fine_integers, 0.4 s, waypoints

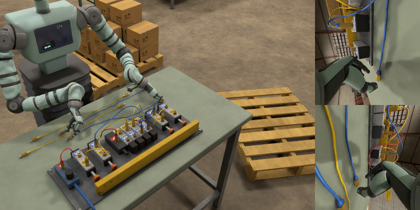R 412 -153 35, 6 -70 -71, 100 8 0, 19, tips 13 17 105, 12 62 106, 5 36 62. L 481 354 36, 7 70 -71, -99 11 2, 19, tips 13 -17 104, 12 -61 105, 6 -37 63. Base. Camera 1435 -538 1036, -57 53 -63, 67 75 2
41195,-15254,3549,16835,18252,-6883,1931,1301,1717,10479,1227,6175,10554,535,3641,6222,48122,35412,3566,-16478,18528,6959,1924,1252,-1709,10437,1231,-6127,10542,563,-3658,6254,0,0,0

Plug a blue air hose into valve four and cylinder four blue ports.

41140,-15349,2351,16668,18322,-6885,1417,1301,2167,10479,1327,5675,10554,530,3625,6199,48133,35496,2369,-16861,18237,7163,1463,1252,-2109,10437,1231,-5677,10542,558,-3583,6187,-7,-1,0
